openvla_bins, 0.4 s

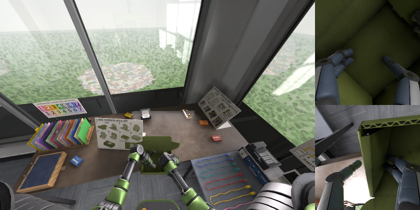R 119 473 865, 0 53 85, -100 1 0, 52, tips 0 -22 146, 12 49 146, -12 44 146. L -49 473 887, 23 51 83, 65 56 -52, 66, tips 0 42 145, 12 -41 147, -12 -41 146. Base. Camera 974, 0 -73 -69

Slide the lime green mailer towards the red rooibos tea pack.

128 128 128 128 128 128 89 128 133 128 128 128 128 128 128 128 128 128 128 128 128 128 137 128 128 128 128 128 128 128 128 128 128 128 128
